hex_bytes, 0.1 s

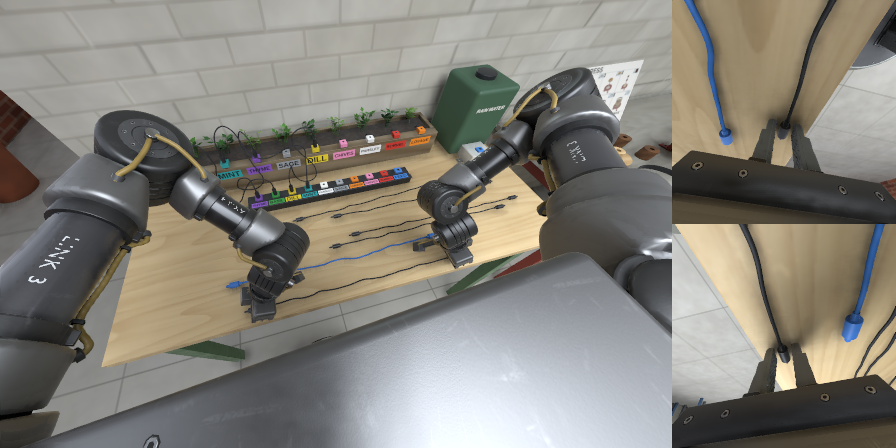R 349 613 298, 41 91 11, -26 0 96, 22. L -213 613 145, -41 91 -11, 26 0 -96, 22. Base. Camera 629, 0 83 56, 100 0 0

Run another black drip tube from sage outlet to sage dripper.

805802800800800800CCB7FE8017FC8057FF80DCBB800800800
